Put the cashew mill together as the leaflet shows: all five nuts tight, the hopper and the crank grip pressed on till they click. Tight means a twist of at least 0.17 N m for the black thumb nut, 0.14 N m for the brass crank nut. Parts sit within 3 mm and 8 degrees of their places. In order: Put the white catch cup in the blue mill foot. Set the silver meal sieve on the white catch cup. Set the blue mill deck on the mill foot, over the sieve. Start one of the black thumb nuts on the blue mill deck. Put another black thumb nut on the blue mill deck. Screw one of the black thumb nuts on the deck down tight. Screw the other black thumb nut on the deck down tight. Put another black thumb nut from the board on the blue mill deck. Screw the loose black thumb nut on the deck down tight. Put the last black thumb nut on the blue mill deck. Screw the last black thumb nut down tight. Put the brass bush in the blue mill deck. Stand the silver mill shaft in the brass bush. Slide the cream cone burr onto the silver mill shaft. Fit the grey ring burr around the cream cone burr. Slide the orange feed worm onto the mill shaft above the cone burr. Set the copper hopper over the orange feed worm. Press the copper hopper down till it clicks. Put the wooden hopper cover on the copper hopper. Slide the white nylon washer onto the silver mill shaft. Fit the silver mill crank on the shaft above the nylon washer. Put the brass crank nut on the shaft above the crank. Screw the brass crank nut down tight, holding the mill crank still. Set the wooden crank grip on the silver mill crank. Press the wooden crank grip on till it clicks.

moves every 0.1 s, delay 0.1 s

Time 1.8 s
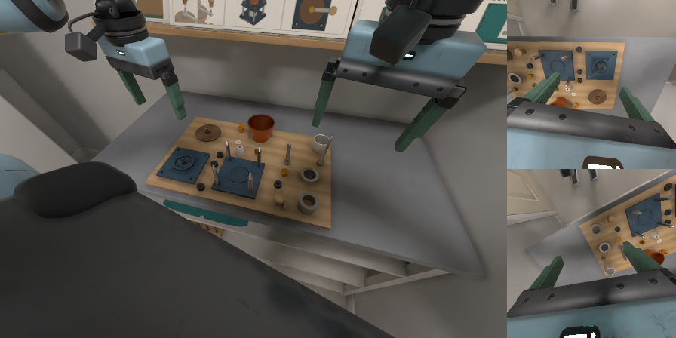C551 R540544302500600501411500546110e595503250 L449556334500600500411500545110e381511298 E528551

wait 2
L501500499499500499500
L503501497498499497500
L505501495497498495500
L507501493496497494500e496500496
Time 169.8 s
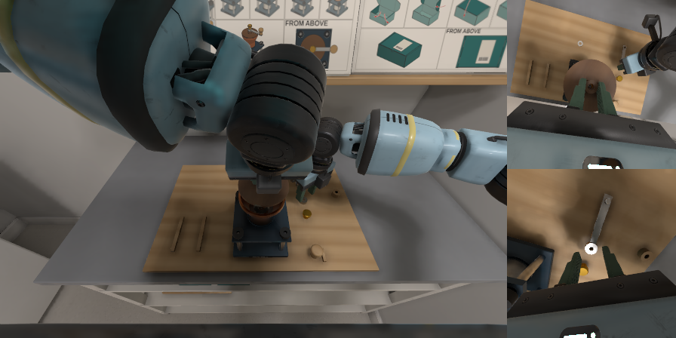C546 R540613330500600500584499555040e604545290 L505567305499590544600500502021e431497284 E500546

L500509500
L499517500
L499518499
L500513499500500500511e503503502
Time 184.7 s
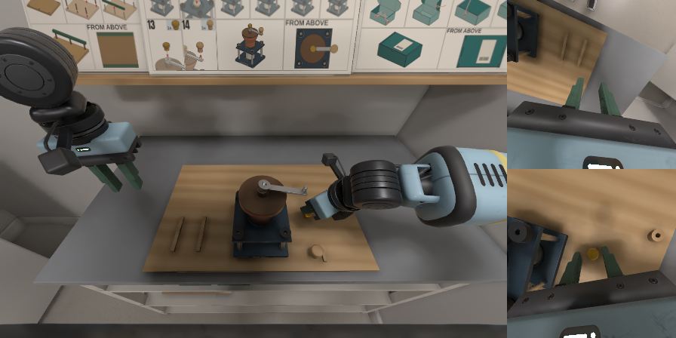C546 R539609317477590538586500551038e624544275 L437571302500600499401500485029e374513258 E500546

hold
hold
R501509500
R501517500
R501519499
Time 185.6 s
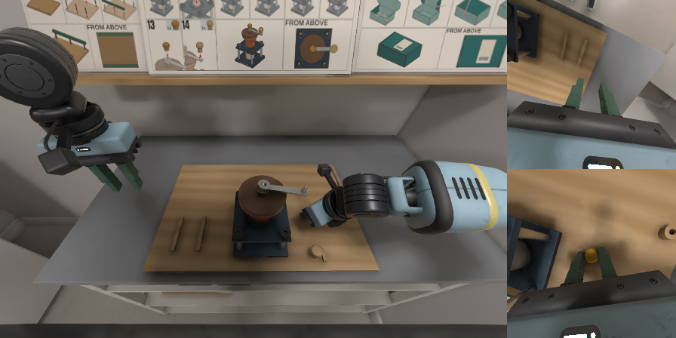C546 R539616317477590538586500551025e623548276 L437571302500600499401500485029e374513258 E500546

hold
hold
R503489498500502500500
R507475497500503500500
R512459495500505500500
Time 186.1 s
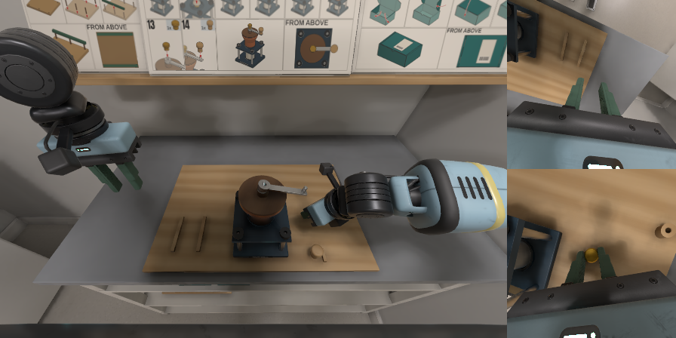C546 R541611316478590539587500549025e625545274 L437571302500600499401500485029e374513258 E500546

R515449493500508500500
R509442495500509500500e506469491
R499440499500510500500
R484443502499511500500
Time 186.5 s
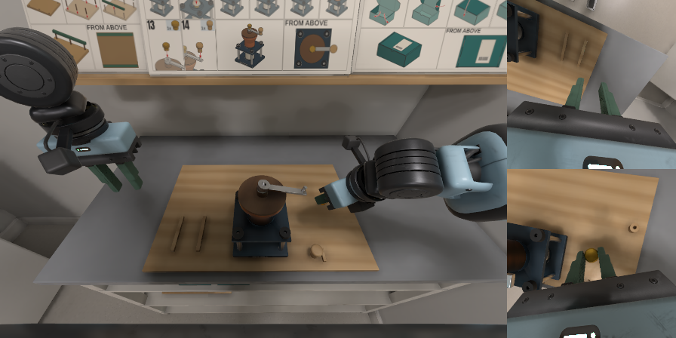C546 R545591315482589541592500539025e628537270 L437571302500600499401500485029e374513259 E500546

R470447503499512499500
R459454502500512499500e456464532
R451461498500511500500e448465530
R448468491500511500500e444469527
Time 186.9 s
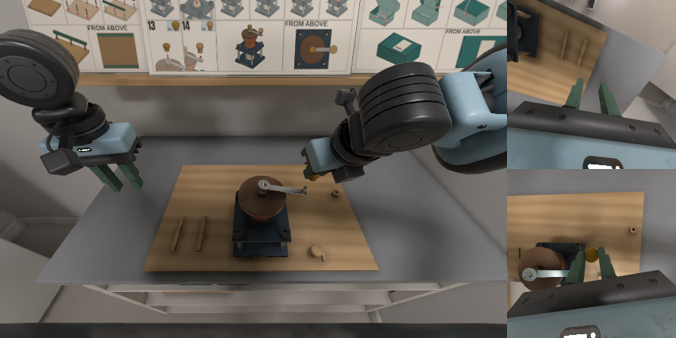C546 R528568315491590543598500521025e609520283 L437572303500600499401500485029e374513259 E500546

R448475483500510500500e442471521
R453481475501510500500
R462488471500509500500
R475499475500507501500
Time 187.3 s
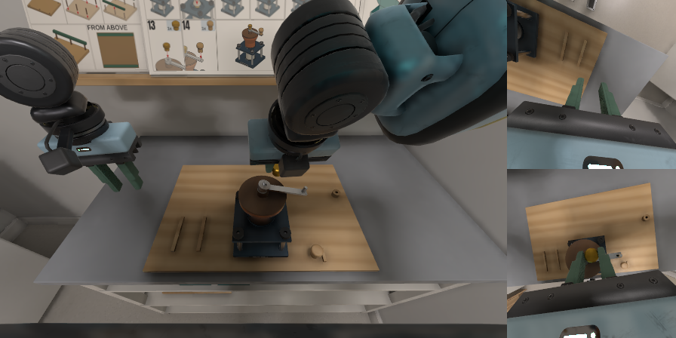C546 R508559305498590544600499505025e586508289 L437571303500600499401500485029e374513259 E500546

R488505483500504501500
R497505492500502500500
R500502497
hold
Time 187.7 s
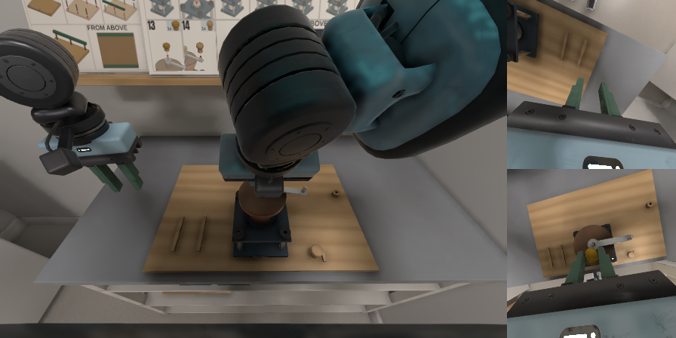C546 R505561300499590545600500501025e580507290 L437571303500600499401500485029e374513259 E500546

hold
R501501506
R502502511
R502502512
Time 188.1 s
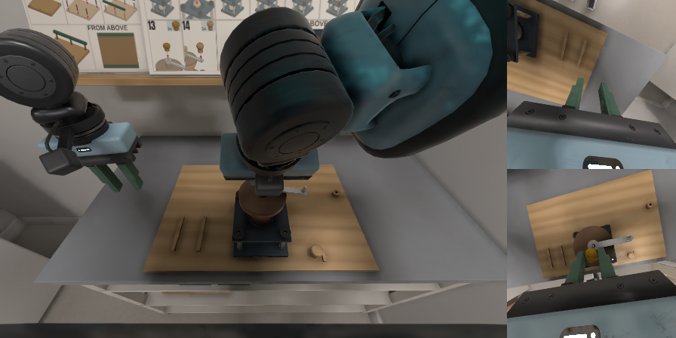C546 R505561302499590544600500501025e581507290 L437571303500600499401500485029e374513259 E500546

R502502511
R501502507
R500503502
R500505500
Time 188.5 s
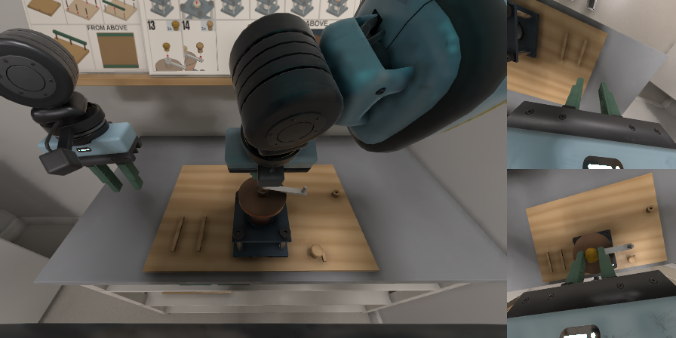C546 R506562305499590544600500501025e582509291 L437571303500600499401500485029e374513259 E500546

R500506500
R500504500
hold
hold
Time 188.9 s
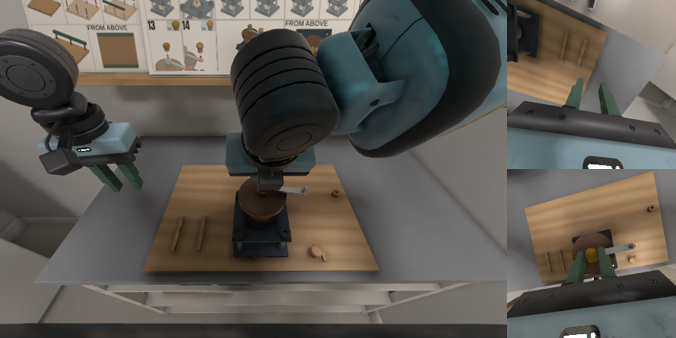C546 R506564305499590544600500501025e582510291 L437571303500600499401500485029e374513259 E500546

R500501500
R500502500500500500510
R500502500500500500509
hold
hold
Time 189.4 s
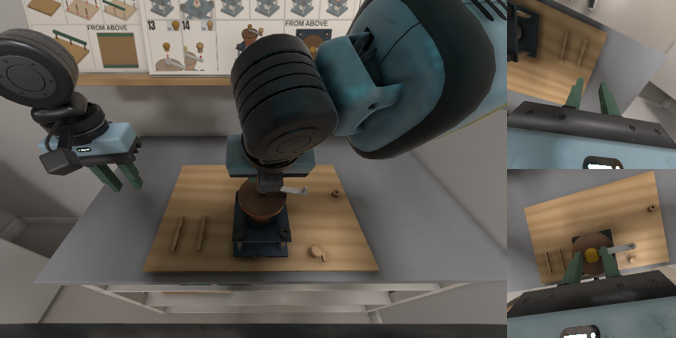C546 R506565305499590544600500501034e582510292 L437571303500600499401500485029e374513259 E500546

R500498500
R500491500499501500500
R501483499497503500500e500489495 L502499500500500500509
R503483496492510501500 L511498500
R506486494486519502511 L523496500
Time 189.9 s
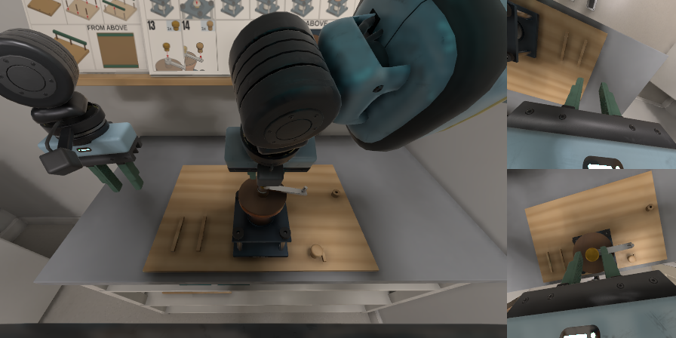C546 R506561305500590543600500499034e582508291 L437571303500600499401500485038e374513259 E500546

R512494493479526504500 L538493500
R516499494476530507500 L549489501e536479525
R518504497476532510500 L556486501e543477526
R519508499478532513500 L559484500e547479525
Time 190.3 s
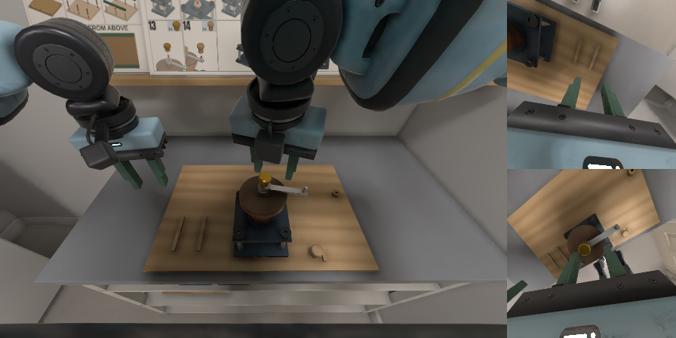C546 R511557302503599510591501458045e587512291 L455567303499600499401499485038e390504270 E500546

R519511500480531515500 L559484500e549481522
R520512502482530517500 L559484500e551484519
R520512503484530519500e550528481 L560485500e553487516
R520512503486530521500e552528474 L559488500e553490513
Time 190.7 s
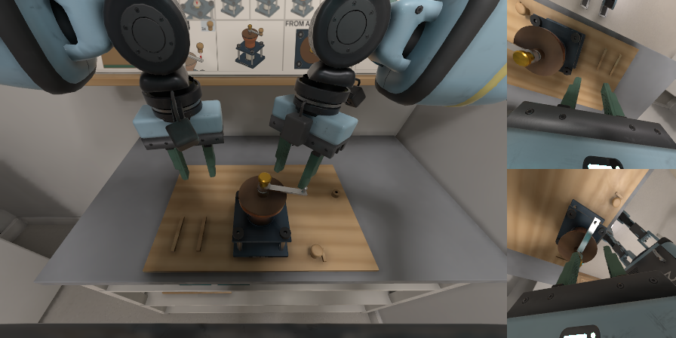C546 R520562303478596484561501421045e607524286 L481560303499600499401499484038e412497279 E500546

R519510502489530522500 L553493500
R518509501492530523500 L544499500
R514508499495530523500 L530506500
R509507498497527522500 L516510500
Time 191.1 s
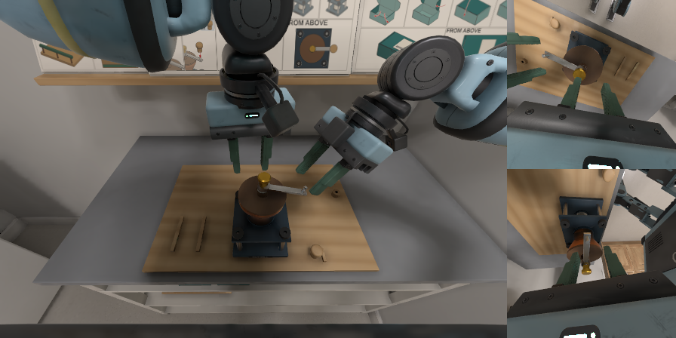C546 R527566304440579489519501402045e628536269 L502558304499600499401499485038e430496283 E500546

R499508499499520516500 L506508500
R489510500500512510500
R483513501500506505500e498503503
R483514502500502502473e493501510
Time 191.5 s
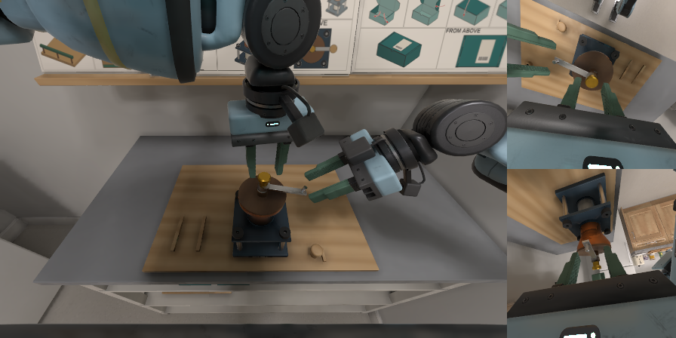C546 R526570303424565505493500400045e634541263 L505561304500600499401500484038e431497284 E500546

R489508501
hold
hold
hold
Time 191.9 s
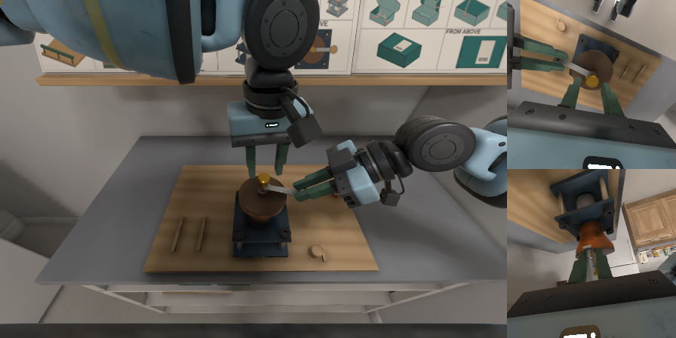C546 R522574304423564506492500400018e633542265 L505561304500600499401500484038e431497284 E500546

hold
L499506501
L499512501
L499514500
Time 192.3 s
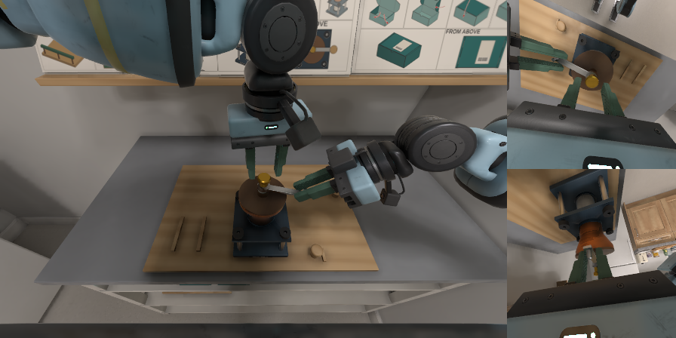C546 R522574304423564506492500400018e633542265 L505564304500600499401500484038e431498285 E500546

L500511500500500500462
L500506500
hold
hold
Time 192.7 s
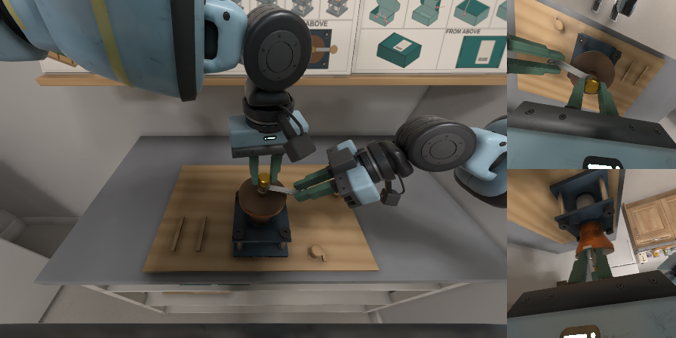C546 R522574304423564506492500400018e633542265 L505567304500600500401500485024e431500286 E500546

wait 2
L500501500500524500505e499504502
L500501500500548500500
L500501500500556500500
R500500501 L500501500500558500500e497515508
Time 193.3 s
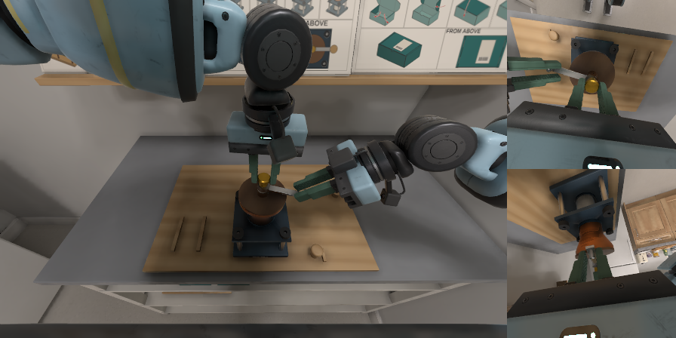C546 R522574303423564506492500400018e633542265 L505566304500600499402500519025e430502287 E500546

L500501501501558500500
L500501500501558500500
L499501500500557500500e498514506
L499501501500558500500
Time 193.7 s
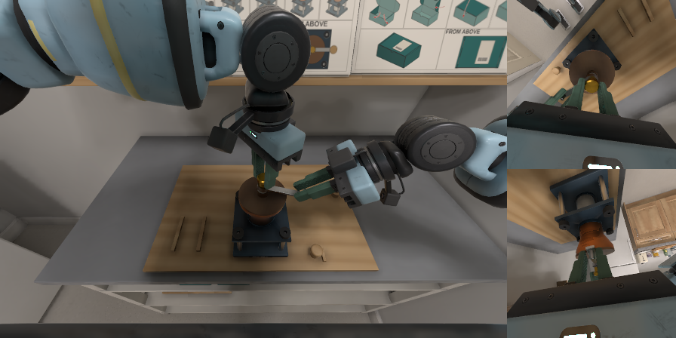C546 R522574304423564506492500400018e633542265 L505567304500600500461500592025e429510291 E500546

L500501501501558500500
R500500500 L500501501501557500500e501510504
L500501501501557500500
L500501500501558500500
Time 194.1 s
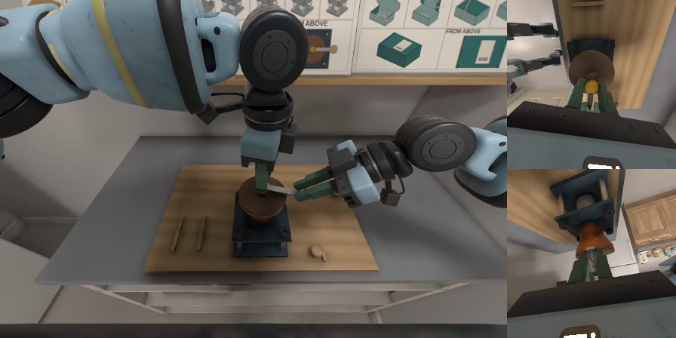C546 R522574304423564506492500400018e633542265 L505567304500600499544501590025e429516293 E500546

L500501500501558500500e501512504
L500501501501557500500
L501501501501557500500e501510503
L501501500500557499500
